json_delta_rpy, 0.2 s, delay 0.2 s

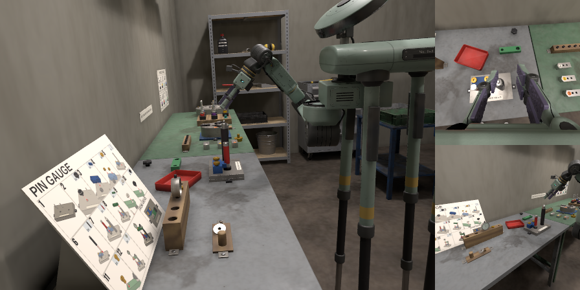R 597 -141 273, 65 4 -76, 8 -100 1, 36. Base. Camera 401 1218 446, 17 -95 -25, -99 -16 -7

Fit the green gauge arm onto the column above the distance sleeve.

{"base": {"forward": 14.4, "left": -35.7, "turn_left": 0.1}}
